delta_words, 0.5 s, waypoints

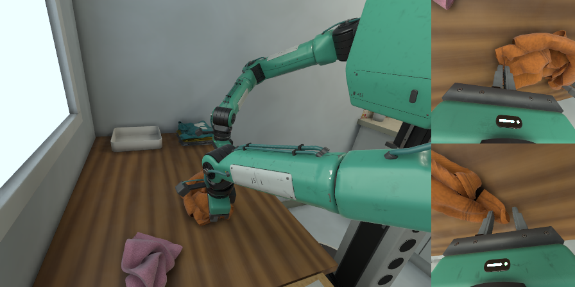R 50 432 739, 1 100 -5, -25 5 97, 42. L 29 428 449, -3 97 24, -13 -25 96, 4. Base. Camera 1227, 3 41 91, 100 -8 0

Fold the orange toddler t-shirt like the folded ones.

R down 3 tipaway 0 close 7 L up 1 tipaway 0 open 1 B500500500
